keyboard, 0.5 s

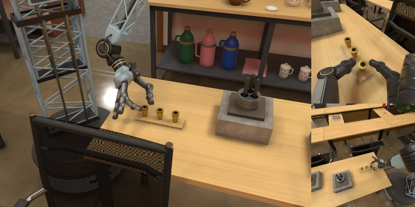R -56 749 965, 53 57 -63, -76 0 -64, 36, tips 0 -32 175, 30 119 162, 0 27 178, -30 124 158. Camera 822, -1 61 79, 100 1 0

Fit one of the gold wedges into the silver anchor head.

> a1 f9 z2 thumb 0 2 0 middle 0 -2 0
